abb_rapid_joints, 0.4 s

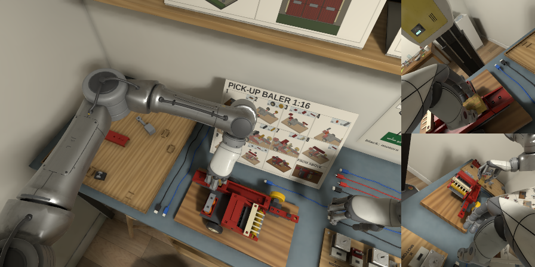R joints 58 57 -42 92 111 -86 -61, 633 -250 148, 0 1 -100, -23 97 1, 40, tips 14 23 134, 25 79 135, 6 79 135, -11 79 131. L joints 84 46 -78 98 128 -91 -102, 535 118 131, 0 1 -100, 98 19 0, 23, tips 15 -31 134, 26 -70 135, 6 -70 135, -11 -47 60. Torso joints 736. Base. Camera 274 -42 852, 42 35 -84, 61 -79 -2
T_ROB_R: MoveAbsJ [57.8,57.4,-41.5,91.6,111.4,-85.8,-60.6], vmax, fine, tool0;
T_ROB_R: g_MoveTo 39.5;
T_ROB_R: Set_thumb [14.0,23.0,134.3];
T_ROB_R: Set_index [24.9,78.7,135.5];
T_ROB_R: Set_middle [6.2,78.8,135.0];
T_ROB_R: Set_ring [-11.3,79.5,131.5];
T_ROB_L: MoveAbsJ [84.2,46.0,-78.1,97.9,128.3,-91.5,-101.8], vmax, fine, tool0;
T_ROB_L: g_MoveTo 22.8;
T_ROB_L: Set_thumb [15.3,-30.8,134.0];
T_ROB_L: Set_index [25.6,-70.1,135.1];
T_ROB_L: Set_middle [6.3,-69.6,135.2];
T_ROB_L: Set_ring [-10.8,-46.9,60.1];
Set_torso [735.6];
Set_base [0.0,0.0,0.0];

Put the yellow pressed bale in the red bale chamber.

T_ROB_R: g_MoveTo 39.7;
T_ROB_R: Set_thumb [14.1,22.8,133.6];
T_ROB_R: Set_index [24.8,78.7,134.9];
T_ROB_R: Set_middle [6.2,79.3,135.0];
T_ROB_R: Set_ring [-11.3,79.5,131.4];
T_ROB_L: MoveAbsJ [83.8,46.2,-78.5,99.0,127.0,-90.0,-100.7], vmax, fine, tool0;
T_ROB_L: g_MoveTo 7.9;
T_ROB_L: Set_thumb [15.3,-60.9,121.9];
T_ROB_L: Set_index [23.6,-55.9,130.2];
T_ROB_L: Set_middle [6.3,-53.6,128.2];
T_ROB_L: Set_ring [-10.8,-46.3,60.2];
